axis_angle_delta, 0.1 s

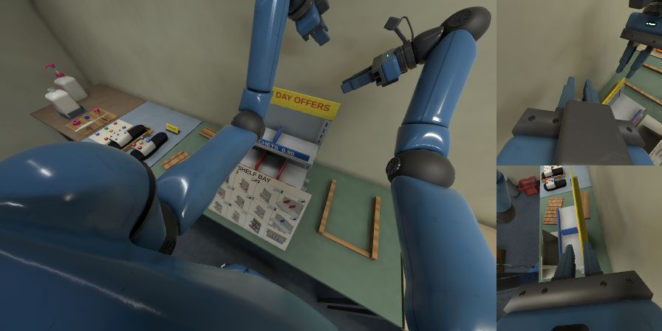R 704 10 550, 0 72 -70, 100 0 0, 20. L 724 129 661, 72 -42 -56, -69 -51 -50, 20. Base. Camera 97 36 806, 54 29 -79, 48 -88 0

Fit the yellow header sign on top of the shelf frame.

right position: 0.0 0.0 0.1; rotation: 0.14 -0.50 -0.86 0.1
left position: 0.0 0.0 0.0
base: 0.0 0.0 0.0
